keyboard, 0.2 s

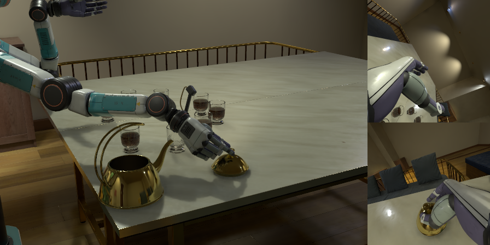R 107 459 1126, 82 56 10, 12 0 -99, 16, tips 15 23 122, 15 72 123, 6 37 87, -9 32 78, -18 32 70. L -349 101 1800, 85 -17 -49, -52 -12 -85, 93, tips 15 10 122, 21 -103 119, 4 -105 123, -13 -106 119, -28 -101 98. Camera 521, -1 32 95, 100 3 0

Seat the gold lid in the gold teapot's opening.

R> x4 thumb 0 4 0 index 0 -4 0 L> a1
